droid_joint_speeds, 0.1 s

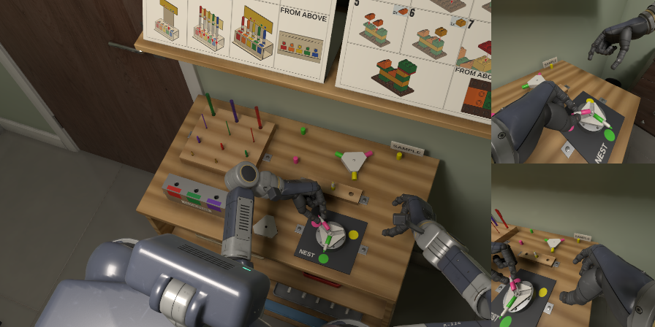R joints 58 100 -131 100 56 1 88, 505 -189 113, 0 57 -82, 100 0 0, 45, tips 15 6 125, 15 88 126, 6 44 74, -10 41 66, -22 39 60. L joints -53 35 71 84 20 -93 -33, 473 -18 62, -31 -55 -77, -85 53 -4, 0, tips 15 -36 124, 16 -54 126, 7 -45 65, -10 -42 58, -22 -41 53. Torso joints 609. Base. Camera -105 -265 1445, 41 30 -86, 38 -91 -14

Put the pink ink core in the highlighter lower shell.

[0.00, 0.00, 0.00, 0.00, 0.00, 0.00, 0.00, 0.53, 0.000, 0.000, 0.000, 0.000, 0.000, 0.000, 0.000, 0.000, 0.000, 0.000, 0.000, 0.000, 0.000, 0.000, 0.000, 0.02, -0.02, 0.09, -0.10, 0.04, -0.02, 0.12, 1.00, 0.000, 0.000, 0.000, 0.000, 0.000, 0.000, 0.000, 0.000, 0.000, 0.000, 0.000, 0.000, 0.000, 0.000, 0.000, 0.000, 0.000, 0.000, 0.00]
